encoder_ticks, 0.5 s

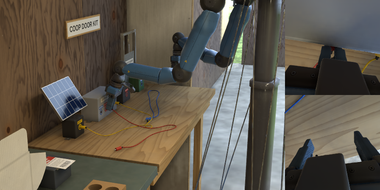R joints 8 11 102 0 -113 -8, 487 -272 123, 0 0 -100, 0 -100 0, 94. L joints 10 16 81 -1 -80 2, 590 308 55, 29 6 -96, 20 -98 0, 12. Torso joints 801. Base. Camera -684 2079 732, 50 -82 -27, -86 -52 -1
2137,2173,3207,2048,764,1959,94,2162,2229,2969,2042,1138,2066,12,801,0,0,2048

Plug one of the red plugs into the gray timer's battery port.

2136,2176,3202,2048,765,1959,94,2162,2236,2960,2041,1151,2067,0,801,0,0,2048
